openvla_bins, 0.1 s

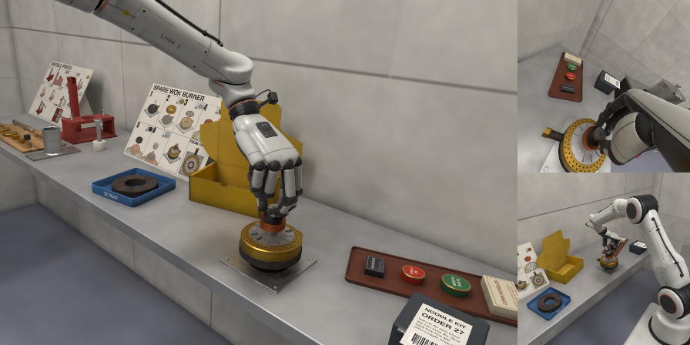R 29 70 785, -6 93 36, 65 31 -70, 14, tips 10 51 174, 35 89 178, 8 83 176, -14 61 80, -31 59 72. Camera 1285, 7 -93 -36

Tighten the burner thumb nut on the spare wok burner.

128 123 126 128 128 128 30 128 127 128 128 130 128 127 130 129 128 128 128 128 128 128
